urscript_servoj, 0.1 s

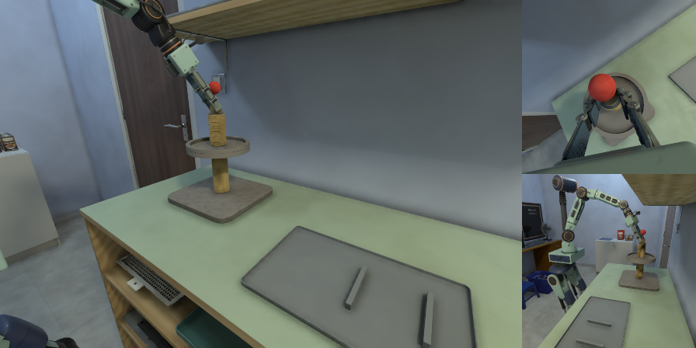R joints -29 19 -33 94 -3 37 24, 652 -32 1179, 53 -21 -82, -36 -93 0, 39. Torso joints 395. Base. Camera 96 -642 1232, 75 56 -35, 59 -80 -1
servoj([-0.5055, 0.3372, -0.5709, 1.6453, -0.0604, 0.6474, 0.4223])
rq_move(183)
set_torso([0.395])
set_base([0.000, 0.000, 0.0000])

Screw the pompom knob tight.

servoj([-0.4337, 0.3149, -0.5101, 1.6617, -0.0101, 0.6210, 0.2857])
rq_move(199)
set_base([0.000, 0.000, -0.0001])
